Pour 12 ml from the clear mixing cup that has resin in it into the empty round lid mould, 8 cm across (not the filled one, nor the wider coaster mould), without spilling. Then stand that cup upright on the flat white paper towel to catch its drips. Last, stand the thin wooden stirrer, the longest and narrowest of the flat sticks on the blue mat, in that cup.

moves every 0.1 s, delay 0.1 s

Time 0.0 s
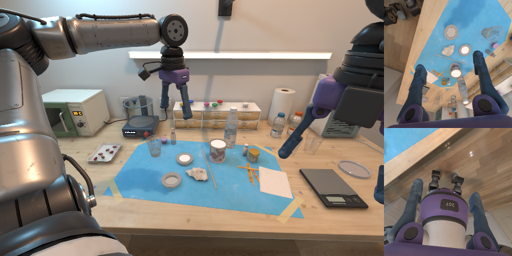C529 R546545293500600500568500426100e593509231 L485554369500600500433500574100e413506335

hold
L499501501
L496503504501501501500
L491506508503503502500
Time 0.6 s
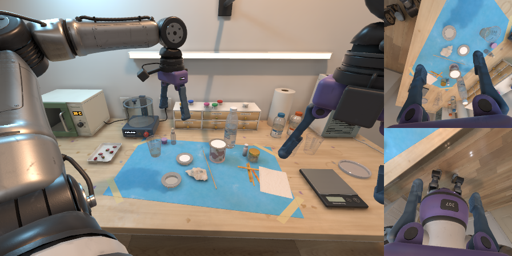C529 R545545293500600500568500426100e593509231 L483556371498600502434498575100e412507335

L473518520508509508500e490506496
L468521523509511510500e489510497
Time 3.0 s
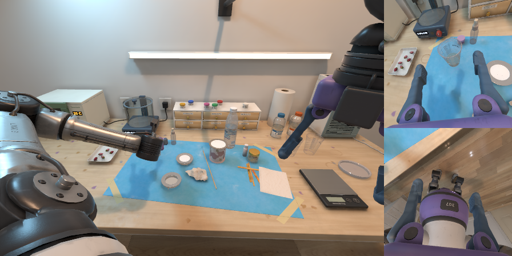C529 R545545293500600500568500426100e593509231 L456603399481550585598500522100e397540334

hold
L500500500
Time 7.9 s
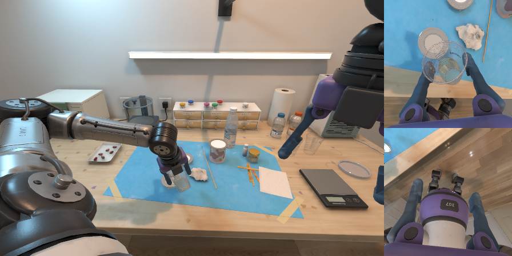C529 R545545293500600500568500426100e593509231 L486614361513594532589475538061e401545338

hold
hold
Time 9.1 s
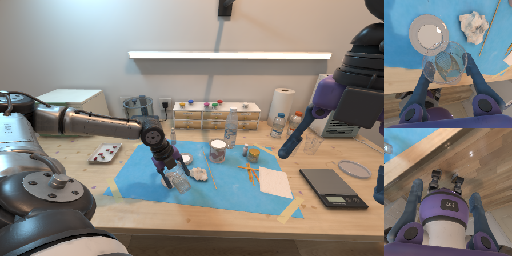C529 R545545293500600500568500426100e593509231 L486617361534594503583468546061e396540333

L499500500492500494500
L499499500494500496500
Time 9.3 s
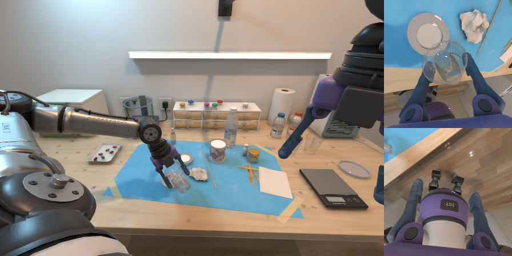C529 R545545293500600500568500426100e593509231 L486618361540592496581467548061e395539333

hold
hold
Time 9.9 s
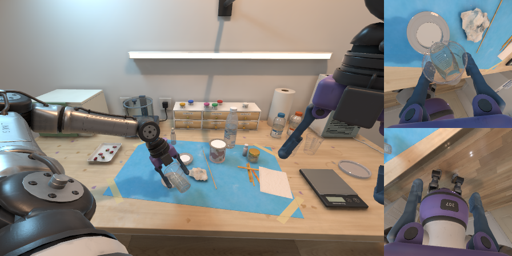C529 R545545293500600500568500426100e593509231 L485617361542591493580467550061e395539332

hold
hold
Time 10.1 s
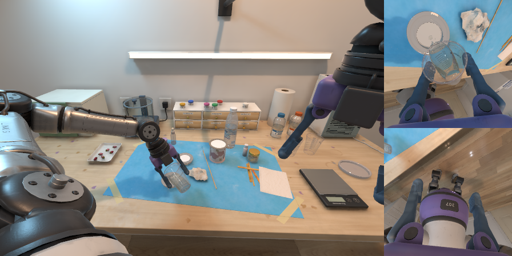C529 R545545293500600500568500426100e593509231 L485617361542591493580467550061e395539332

hold
hold
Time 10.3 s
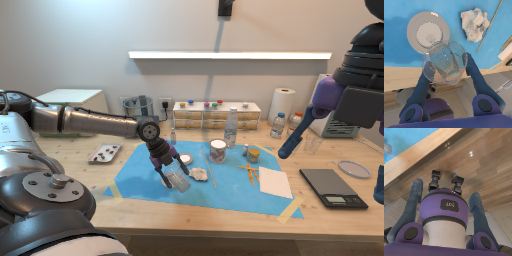C529 R545545293500600500568500426100e593509231 L485617361542591493580467550061e395539332

hold
hold
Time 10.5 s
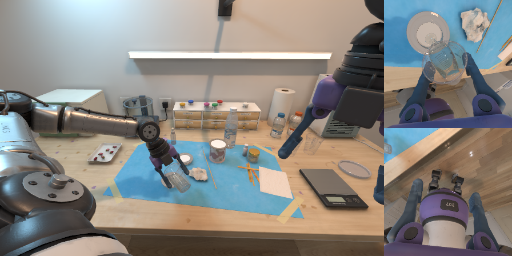C529 R545545293500600500568500426100e593509231 L486617361542591493580467550061e395539332

hold
hold
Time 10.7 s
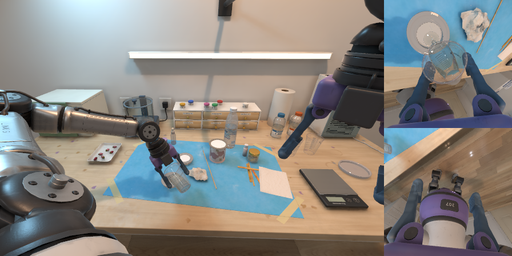C529 R545545293500600500568500426100e593509231 L486617361542591493580467550061e395539332

hold
hold
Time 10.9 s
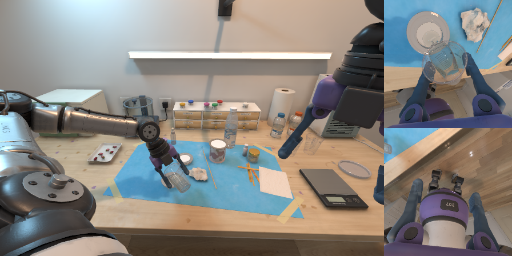C529 R545545293500600500568500426100e593509231 L486617361542591493580467550061e395539332

hold
hold
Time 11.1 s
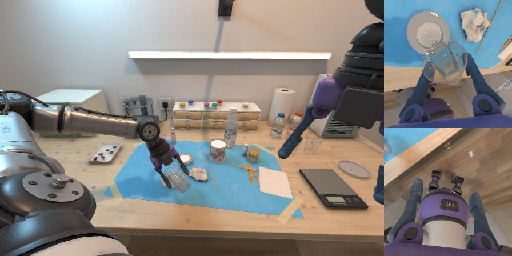C529 R545545293500600500568500426100e593509231 L486617361542591493580467550061e395539332

hold
hold
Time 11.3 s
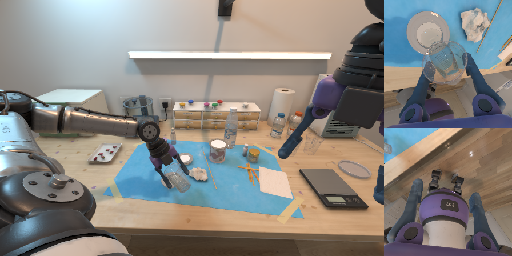C529 R545545293500600500568500426100e593509231 L486617361542591493580467550061e395539332

hold
L500500500502500501500
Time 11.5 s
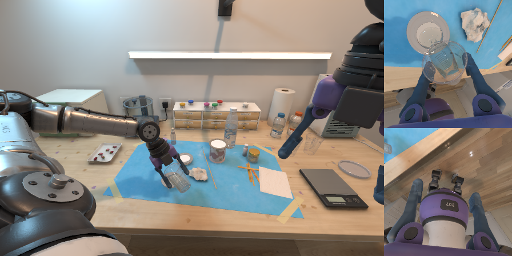C529 R545545293500600500568500426100e593509231 L486617361542591493580467550061e395539332

L500501499505500503500
L501500499508500506500
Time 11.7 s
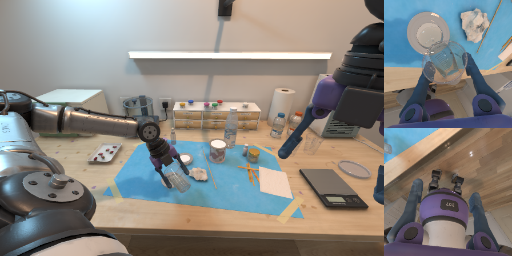C529 R545545293500600500568500426100e593509231 L485617361541591495581467549061e395539332

L501499499511500509500
L500498499513500510500
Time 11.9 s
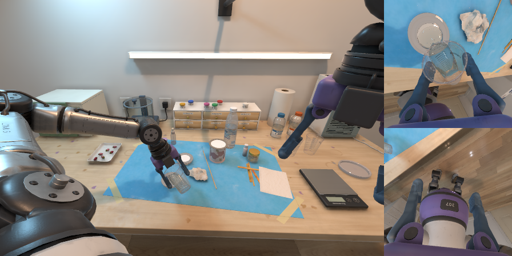C529 R546545293500600500568500426100e593509231 L486617361536593501583468546061e395539333

L500495500514500510500
L500494500514500511500
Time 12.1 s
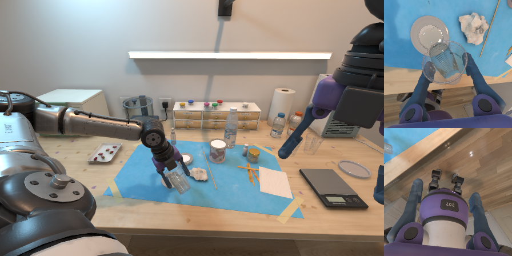C529 R545545293500600500568500426100e593509231 L486617361528595511585469543061e396540334

L500494501514500511500
L500494502514500510500
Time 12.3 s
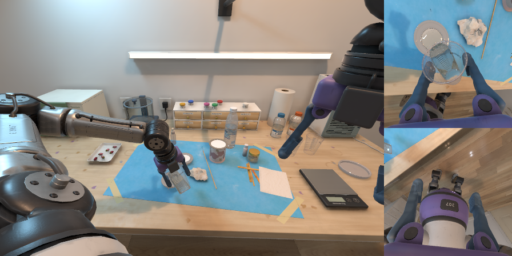C529 R546545293500600500568500426100e593509231 L486615361521595522587472540061e397541335

L499494502514500510500
L499494501512500510500
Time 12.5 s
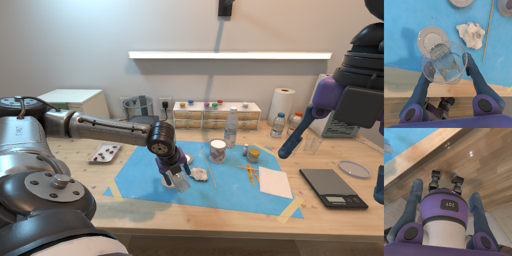C529 R545545293500600500568500426100e593509231 L486614361514594532589474537061e399544337

L499495501511499509500
L499496501509500506500
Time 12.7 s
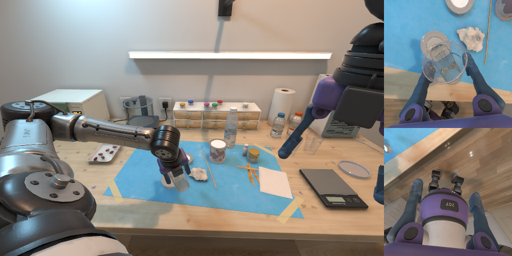C529 R545545293500600500568500426100e593509231 L485613361507591541591478535061e402547339

L500497501506500504500
hold
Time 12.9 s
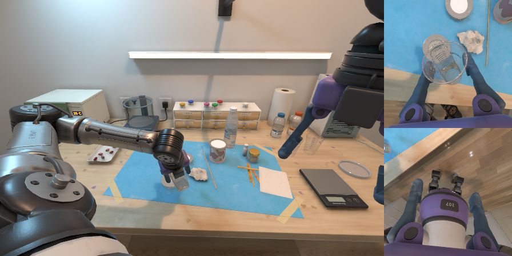C529 R545545293500600500568500426100e593509231 L485612362503589546592479533061e404550341

L500500500
hold
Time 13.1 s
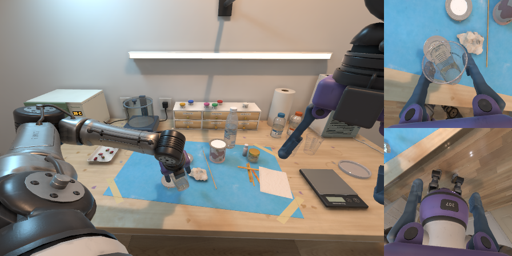C529 R546545293500600500568500426100e593509231 L485612362502588548592480533061e405551341

hold
hold
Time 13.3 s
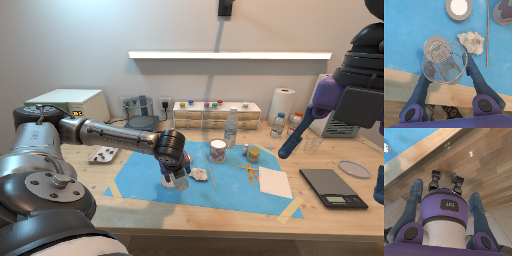C529 R545545293500600500568500426100e593509231 L485612362502588548592480533061e405551341

L501500500500500501500
L504499501502500502500
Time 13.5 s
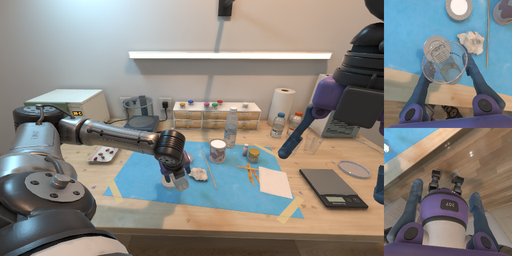C529 R545545293500600500568500426100e593509231 L485612362502588548592480533061e405551341

L510498503505500504500
L517497504508500506500
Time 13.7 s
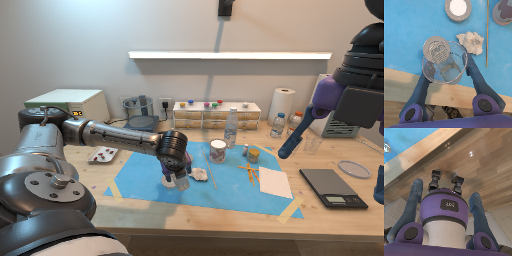C529 R545545293500600500568500426100e593509231 L486612362500587550592481533061e406552342

L525496505511501508500
L536494506512503508500
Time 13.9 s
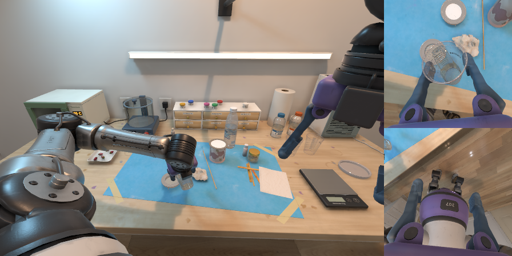C529 R546545293500600500568500426100e593509231 L491611363496583555593483531061e412558345

L545493506510504506500
L550493506508505504500
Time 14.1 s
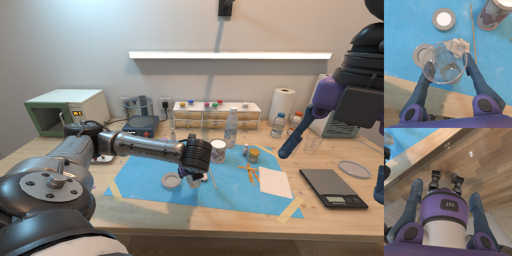C529 R545545293500600500568500426100e593509231 L500610364493578563595486527061e423566349

L551494505507507504500
L551494506507507503500
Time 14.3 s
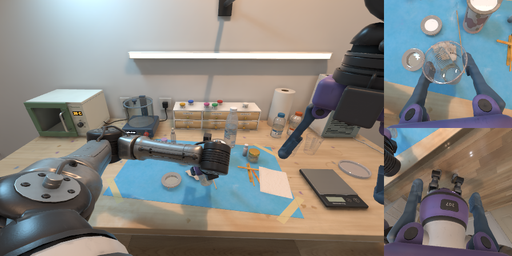C529 R545545293500600500568500426100e593509231 L511608365494574567597488523061e435571351

L551495506507507503500
L552496506507507503500
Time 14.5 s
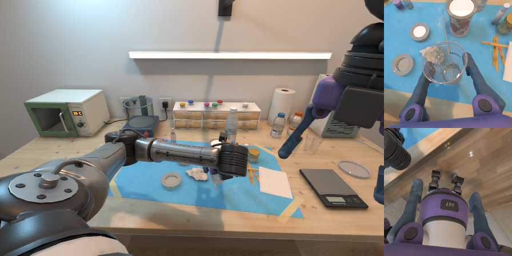C529 R545545293500600500568500426100e593509231 L522607367495570571598489517061e446574352

L552498506507507502500
L551500506507508502500e542498497
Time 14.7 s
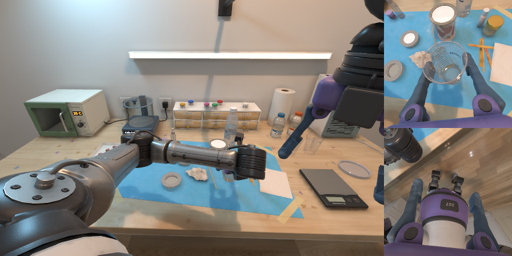C529 R546545293500600500568500426100e593509231 L534606368497566575599491512061e457576352

L551502506506508503500
L552503506506508503500
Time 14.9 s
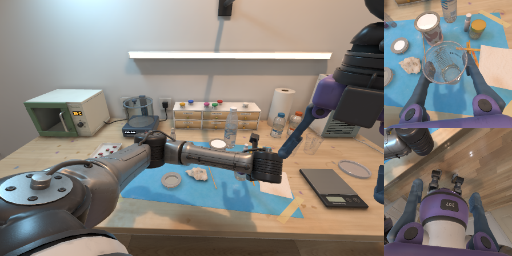C529 R545545293500600500568500426100e593509231 L545606369500562578600493506061e467575351

L552505506506508502500
L551506506507507502500
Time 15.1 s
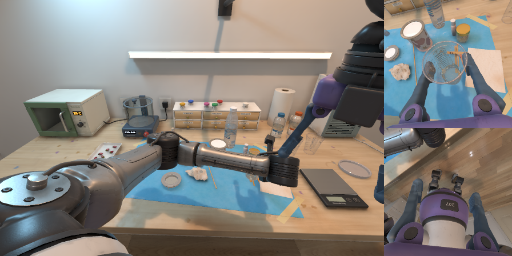C529 R545545293500600500568500426100e593508231 L557607370503558581600495500061e476575349

L550507506507507502500
L547510505505507502500
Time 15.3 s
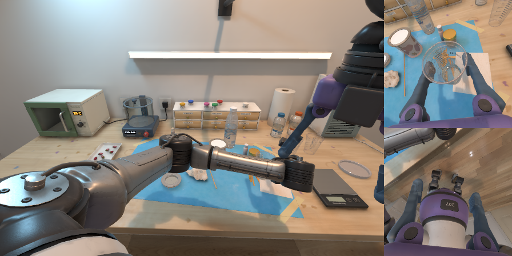C529 R545545293500600500568500426100e593508231 L568608371505554584600497495061e485575345

L540513505504506502500
L527516504
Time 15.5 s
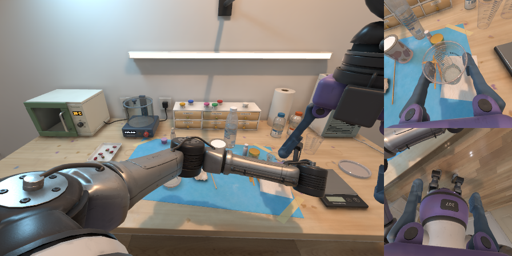C529 R545545293500600500568500426100e593508231 L578610372508551586600500491061e494575341

L514518502
L505517501500501499500
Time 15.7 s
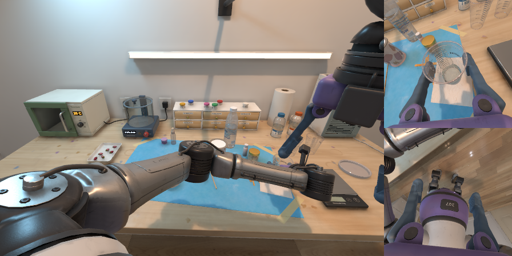C529 R545545293500600500568500426100e593508231 L583614372509550586599501489061e499575337

L501512501
L500506500
